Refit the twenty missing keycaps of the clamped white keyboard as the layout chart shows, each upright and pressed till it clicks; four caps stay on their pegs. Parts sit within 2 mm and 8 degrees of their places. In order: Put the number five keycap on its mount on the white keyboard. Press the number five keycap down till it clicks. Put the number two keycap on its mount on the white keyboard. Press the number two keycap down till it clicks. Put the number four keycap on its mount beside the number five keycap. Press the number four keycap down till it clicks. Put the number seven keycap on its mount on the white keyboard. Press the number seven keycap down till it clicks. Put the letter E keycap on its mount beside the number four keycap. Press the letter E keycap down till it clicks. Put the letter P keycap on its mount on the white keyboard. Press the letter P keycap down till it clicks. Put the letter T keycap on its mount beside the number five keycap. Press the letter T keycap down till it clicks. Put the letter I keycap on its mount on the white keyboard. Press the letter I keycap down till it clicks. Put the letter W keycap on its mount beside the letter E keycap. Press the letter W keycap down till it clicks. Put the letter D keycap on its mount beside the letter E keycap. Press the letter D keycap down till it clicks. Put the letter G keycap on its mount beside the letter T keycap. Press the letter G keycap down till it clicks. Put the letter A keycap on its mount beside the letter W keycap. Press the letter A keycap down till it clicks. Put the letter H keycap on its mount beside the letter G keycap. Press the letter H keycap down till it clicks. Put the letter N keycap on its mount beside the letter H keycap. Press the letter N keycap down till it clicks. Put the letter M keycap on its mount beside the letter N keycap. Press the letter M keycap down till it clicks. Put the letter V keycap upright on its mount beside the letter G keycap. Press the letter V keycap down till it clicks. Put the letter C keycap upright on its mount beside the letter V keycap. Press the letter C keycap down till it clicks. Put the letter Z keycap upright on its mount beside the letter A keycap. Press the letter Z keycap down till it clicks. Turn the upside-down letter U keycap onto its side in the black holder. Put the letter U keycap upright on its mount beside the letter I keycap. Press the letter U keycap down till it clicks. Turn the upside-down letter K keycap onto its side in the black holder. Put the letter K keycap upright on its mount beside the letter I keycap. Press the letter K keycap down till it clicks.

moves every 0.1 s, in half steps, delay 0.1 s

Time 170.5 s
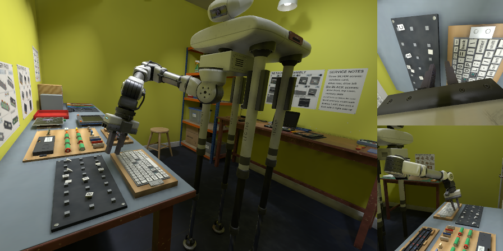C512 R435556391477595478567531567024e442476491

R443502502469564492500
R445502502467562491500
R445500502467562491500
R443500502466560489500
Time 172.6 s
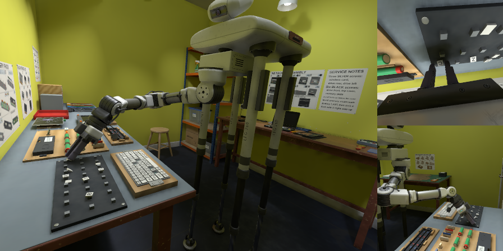C512 R399564389458578454573500432024e449515504

R499502498498502501500
hold
R500500500500500500500
hold
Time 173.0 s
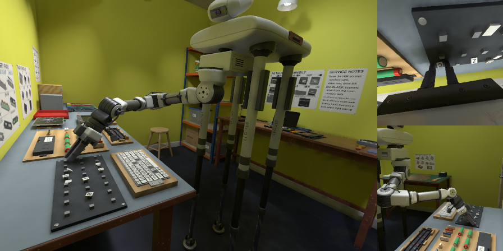C512 R398565389457578454573499432024e449517503

hold
R500500500500500500487
hold
hold
hold
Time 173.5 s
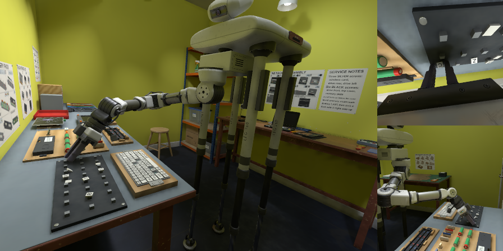C512 R398565389458578454573499432015e449516503

R500500500500500500496
hold
R500492500500500500496
R500474500500500500505
R515464499503502497500
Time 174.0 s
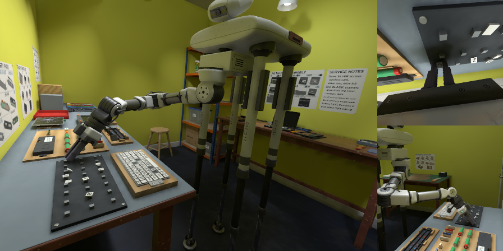C512 R398564389458578454573499432014e449516503

R539468496507502491500
R572476492513504482500
R599480490518506478500
R617486488519508476500
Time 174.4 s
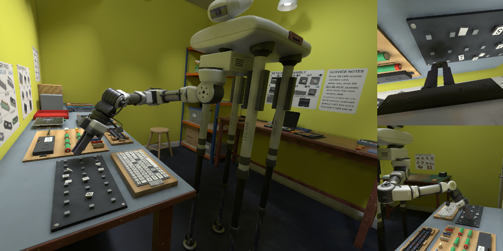C512 R408557388463584459572498430014e447511502

R624494488521508475500
R624500488521506475500
R624500488521506475500
R624502489521508475500
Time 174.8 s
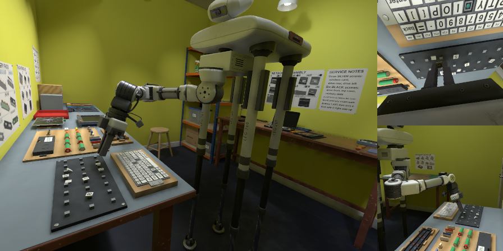C512 R432556386475593473568497426014e442505494

R624502489522508474500
R624506489523508476500
R624512488523508476500
R610520491519508478500
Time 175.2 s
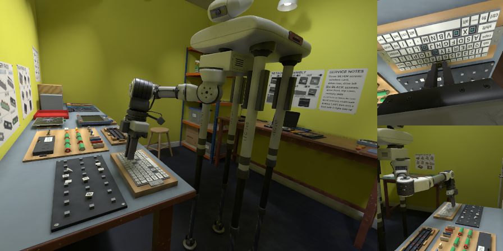C512 R457557385490599489563498422014e436503480

R584524492516506481500
R552522495512504487500
R525512497
R506504500
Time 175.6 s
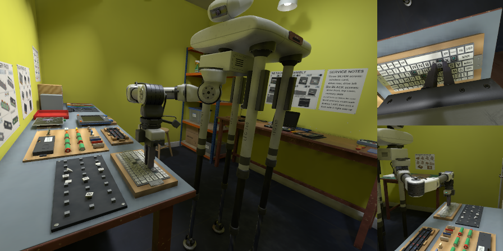C512 R472561384500600500560500420014e434505466

hold
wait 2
R500506500
R502510499
R502510499
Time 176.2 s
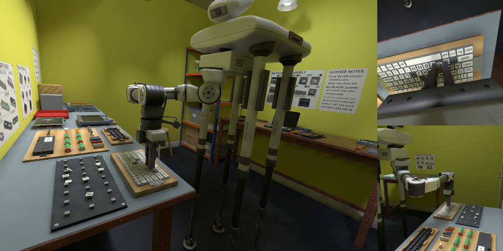C512 R472561384501600500560500420014e434506466

R500506500500500500510
hold
hold
hold
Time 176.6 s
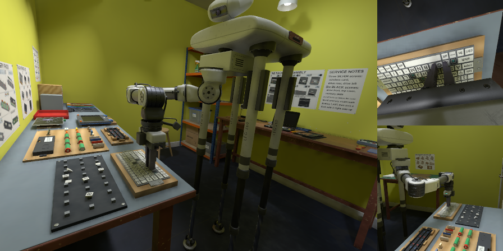C512 R473562384501600500560499420022e434506466

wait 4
R503502503
R504502505500500500489
hold
R503502503
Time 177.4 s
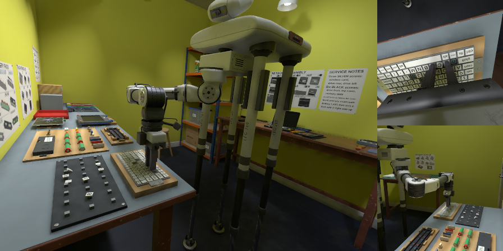C512 R473562384501600500560499420024e434506466

hold
R500502500500500500510
hold
hold
